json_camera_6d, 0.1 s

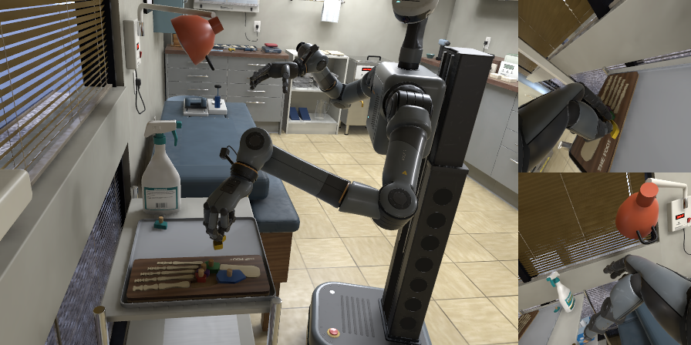R 34 -296 1386, -39 78 -49, -92 -33 19, 96, tips 17 -13 122, 29 106 124, 6 107 125, -18 107 121. L -95 139 947, -10 93 36, 54 -26 80, 2, tips 17 -37 123, 24 -56 125, 6 -54 124, -14 -43 57. Camera 1414, 6 -91 -40
{"right": {"position": [0.034, -0.296, 1.386], "rotation": [0.011, -0.527, -0.850, -0.923, -0.333, 0.195], "gripper": 0.096, "thumb": [0.017, -0.013, 0.122], "index": [0.029, 0.106, 0.124], "middle": [0.006, 0.107, 0.125], "ring": [-0.018, 0.107, 0.121]}, "left": {"position": [-0.095, 0.139, 0.947], "rotation": [-0.835, -0.276, 0.477, 0.542, -0.257, 0.800], "gripper": 0.002, "thumb": [0.017, -0.037, 0.123], "index": [0.024, -0.056, 0.125], "middle": [0.006, -0.054, 0.124], "ring": [-0.014, -0.043, 0.057]}}

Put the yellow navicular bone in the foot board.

{"right": {"position": [0.033, -0.296, 1.386], "rotation": [0.010, -0.527, -0.850, -0.923, -0.332, 0.195], "gripper": 0.096, "thumb": [0.017, -0.013, 0.122], "index": [0.029, 0.106, 0.124], "middle": [0.006, 0.107, 0.125], "ring": [-0.018, 0.107, 0.121]}, "left": {"position": [-0.099, 0.160, 0.903], "rotation": [-0.914, -0.223, 0.340, 0.394, -0.282, 0.875], "gripper": 0.000, "thumb": [0.018, -0.048, 0.120], "index": [0.024, -0.049, 0.122], "middle": [0.006, -0.050, 0.122], "ring": [-0.013, -0.043, 0.057]}}
